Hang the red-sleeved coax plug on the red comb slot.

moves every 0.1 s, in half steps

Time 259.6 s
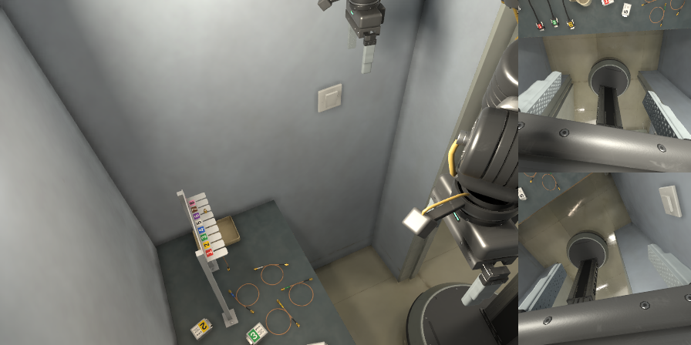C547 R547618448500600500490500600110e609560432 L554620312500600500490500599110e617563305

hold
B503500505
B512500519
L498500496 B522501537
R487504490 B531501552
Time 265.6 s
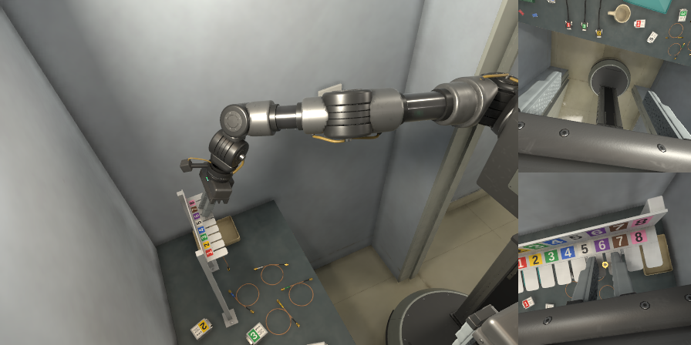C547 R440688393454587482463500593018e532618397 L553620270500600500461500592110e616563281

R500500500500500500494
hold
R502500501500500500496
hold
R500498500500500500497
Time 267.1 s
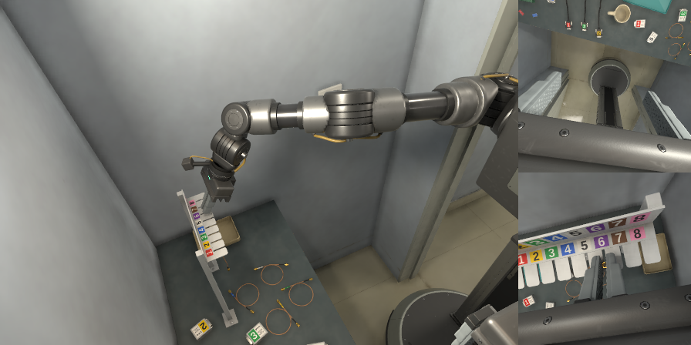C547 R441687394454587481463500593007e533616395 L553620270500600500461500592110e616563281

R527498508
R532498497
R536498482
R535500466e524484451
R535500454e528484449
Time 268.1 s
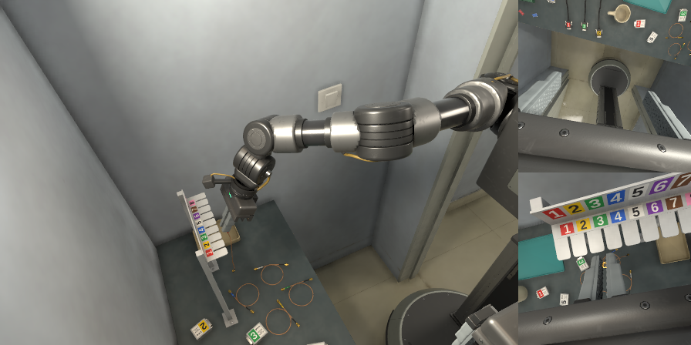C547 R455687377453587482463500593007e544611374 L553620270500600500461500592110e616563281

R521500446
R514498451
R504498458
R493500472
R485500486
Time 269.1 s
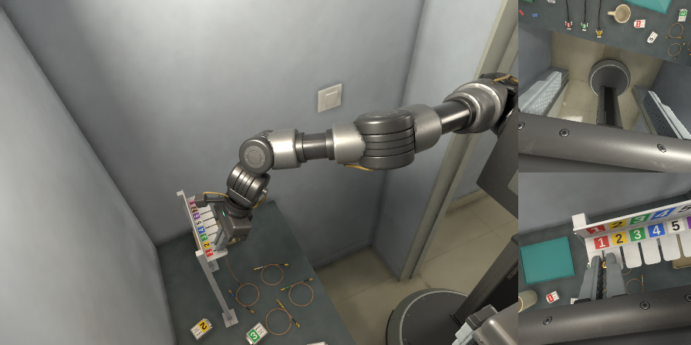C547 R452687364454587482463500593007e544614371 L553620270500600500461500592110e616563281

R486502495
R492506497
R498508499
hold
hold
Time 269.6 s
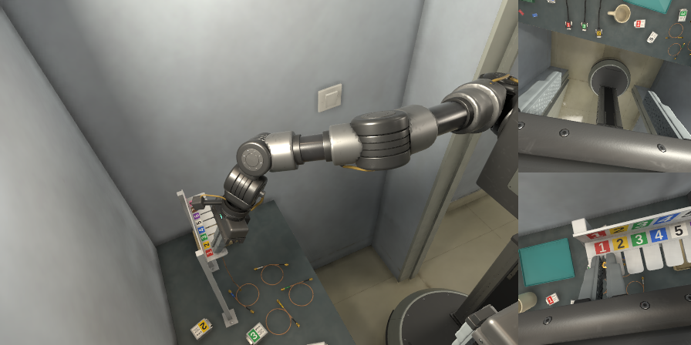C547 R450688364454587482463500593007e543615373 L553620270500600500461500592110e616563281

R500500500
hold
hold
hold
hold
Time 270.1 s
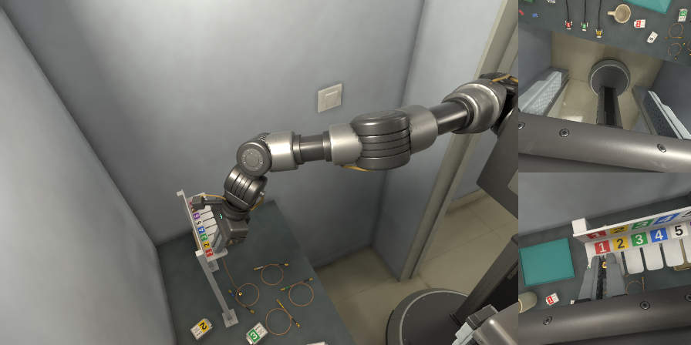C547 R450688364454587482463500593007e543615373 L553620270500600500461500592110e616563281

hold
hold
R500500500500500500519
hold
hold
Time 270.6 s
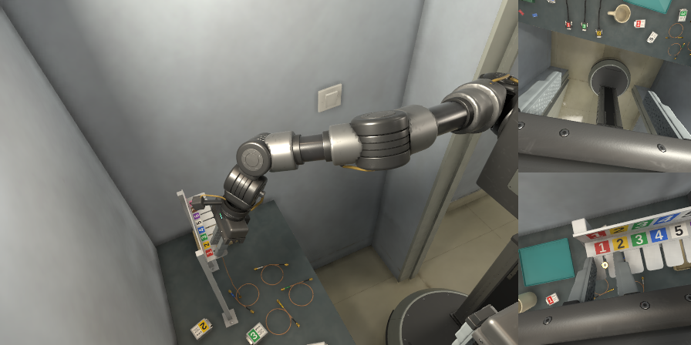C547 R450688364454587482463500593026e543615373 L553620270500600500461500592110e616563281

hold
hold
R504492501
R512480504e509478494
R520464507e521464488
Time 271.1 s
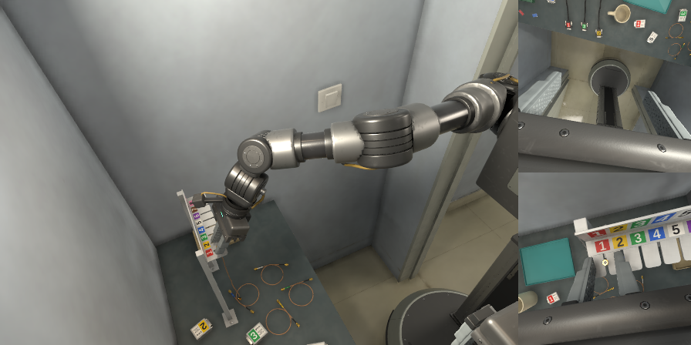C547 R452686364454587481463500593026e544614372 L553620270500600500461500592110e616563281

R529454512
R538442516
R547436518
R552434521
R551438518
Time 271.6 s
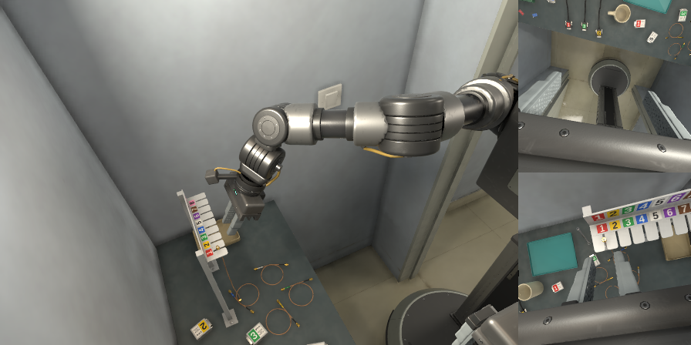C547 R462671369453586481463500593026e552602367 L553620270500600500461500592110e616563281

R542450517e534458488
R530464513e525468494
R517480508e514482498
R506492505
hold
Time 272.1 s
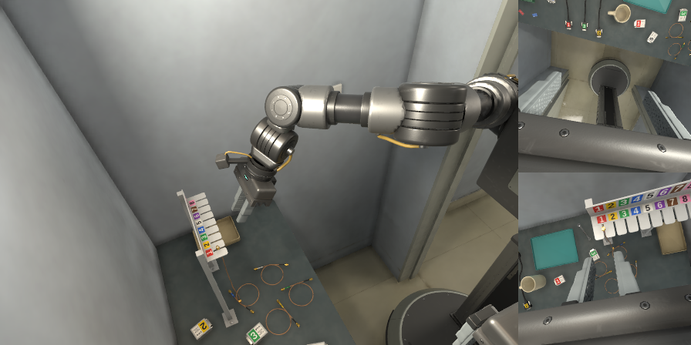C547 R468664371453587482463500593026e558595365 L553620270500600500461500592110e616563281

hold
hold
hold
hold
hold
hold
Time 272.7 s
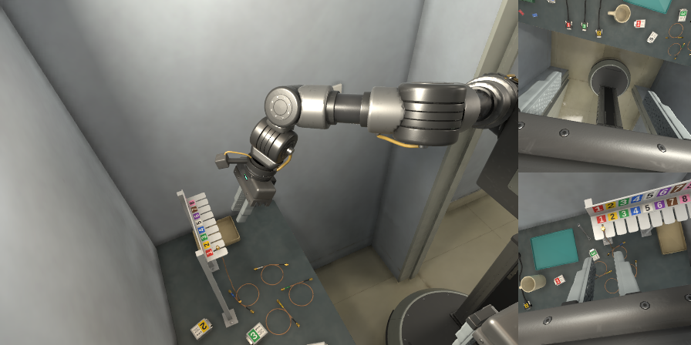C547 R468664371454587482463500593026e557595365 L553620270500600500461500592110e616563281

hold
hold
hold
hold
hold
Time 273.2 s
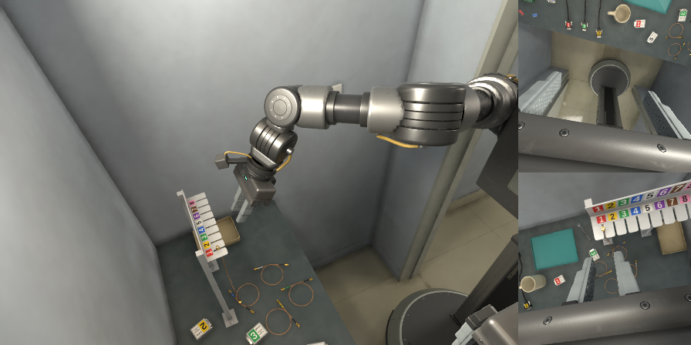C547 R468664371454587482463500593026e557595365 L553620270500600500461500592110e616563281

done
